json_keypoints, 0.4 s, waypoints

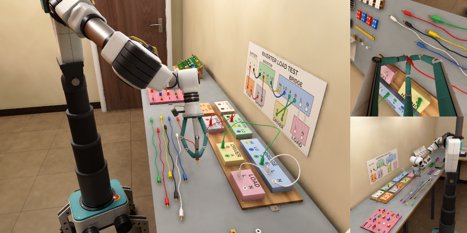R 336 -498 95, -14 -44 -89, 36 81 -46, 9, tips 0 -12 197, 9 4 198, -10 4 198. Base. Camera -107 -1194 703, 40 79 -47, 89 -46 -2
{"arm": {"points": [353.0, -444.6, 201.3, 330.7, -509.5, 101.8, 341.0, -486.0, 88.3], "thumb": [0.0, -12.0, 197.4], "index": [9.4, 4.0, 198.2], "middle": [-9.8, 4.2, 197.8]}, "base": [0.0, 0.0, 0.000]}

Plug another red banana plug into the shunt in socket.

{"arm": {"points": [386.0, -399.8, 285.6, 385.3, -435.7, 170.7, 399.0, -421.5, 167.9], "thumb": [0.0, -8.3, 196.1], "index": [-6.1, -0.8, 192.3], "middle": [5.0, -0.5, 192.5]}, "base": [0.5, -0.7, 0.001]}
